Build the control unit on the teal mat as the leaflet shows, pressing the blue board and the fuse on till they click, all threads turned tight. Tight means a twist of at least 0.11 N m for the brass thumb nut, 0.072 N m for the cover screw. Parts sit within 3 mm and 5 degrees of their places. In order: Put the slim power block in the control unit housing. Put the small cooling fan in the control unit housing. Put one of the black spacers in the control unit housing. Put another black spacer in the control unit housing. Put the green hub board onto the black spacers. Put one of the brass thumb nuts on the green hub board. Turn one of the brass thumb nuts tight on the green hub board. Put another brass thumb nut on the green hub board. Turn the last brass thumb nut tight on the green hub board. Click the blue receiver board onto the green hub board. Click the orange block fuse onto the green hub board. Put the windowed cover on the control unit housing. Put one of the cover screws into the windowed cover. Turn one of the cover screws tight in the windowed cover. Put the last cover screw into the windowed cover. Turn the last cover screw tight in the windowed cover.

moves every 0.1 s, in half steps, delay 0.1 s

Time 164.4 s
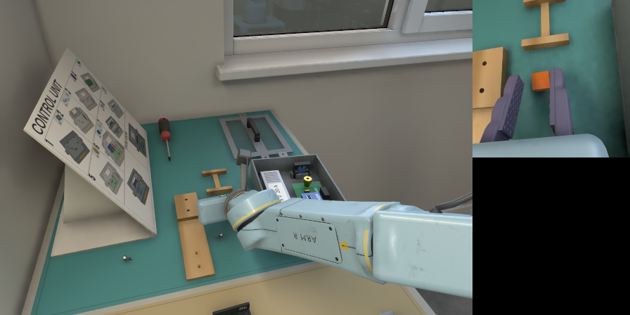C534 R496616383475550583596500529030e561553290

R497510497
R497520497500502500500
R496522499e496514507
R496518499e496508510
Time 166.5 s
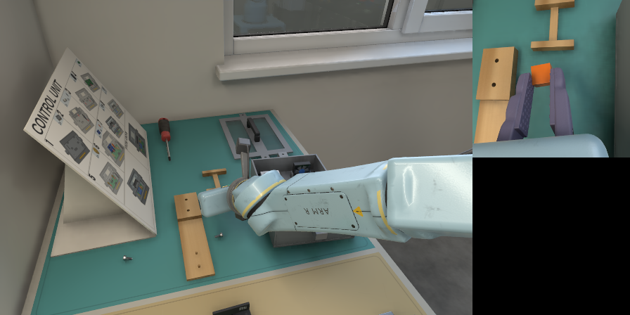C534 R496611382468554578593500538018e563539295

R517488496478452486500
R518490498479452484500
R515494498485464487500
R511496499490474491500
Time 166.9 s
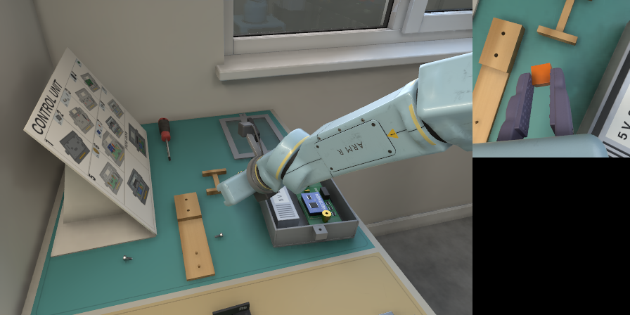C534 R500607381451570552572499569018e571521310

R508500497491478492500
R510500501491480492500
R510498501494480492500
R508496500494480492500
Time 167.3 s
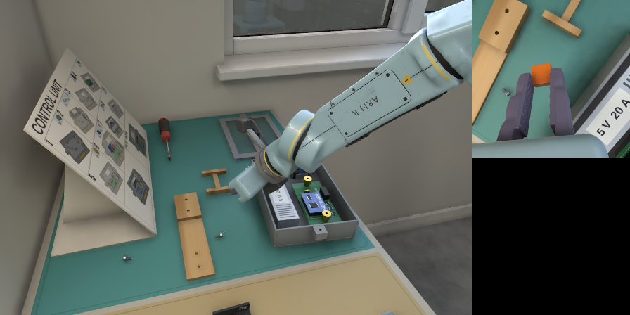C534 R502607381448576539560500580018e580513330

R508496500494482492500
R510496504494482492500
R510500498494480492500
R510500498495478490500
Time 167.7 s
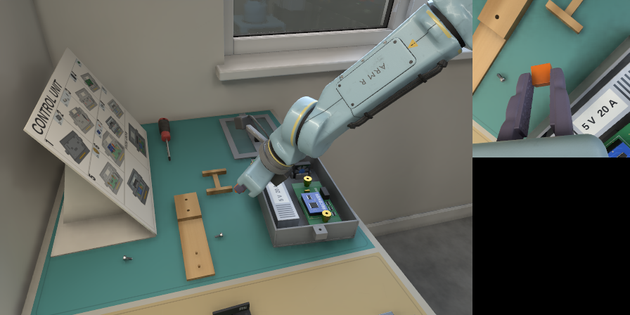C534 R504606381448580529548500588018e590512352

R514498499494472486500
R517498499493466483500
R523494501493462481500
R524496497496456478500
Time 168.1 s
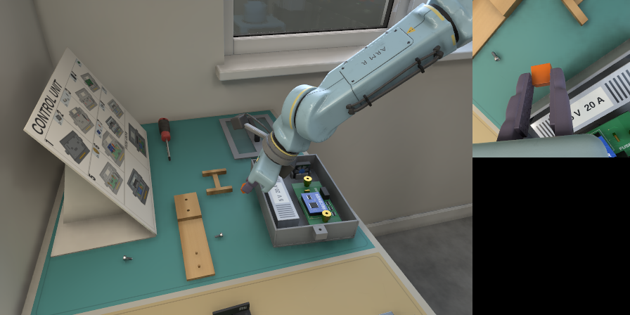C534 R508606381452587514527500596018e600517370

R525496499497452476500
R527498500499450475500
R527498503501452474500
R527498503506452476500
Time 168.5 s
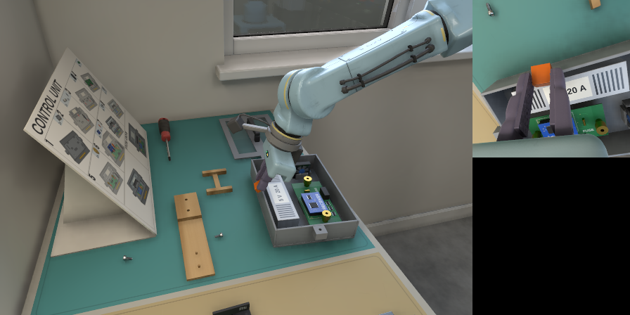C534 R513605381467594497492500600018e606527382

R526496501508452475500
R527496503508454475500
R527498505510452477500
R527496505513452479500
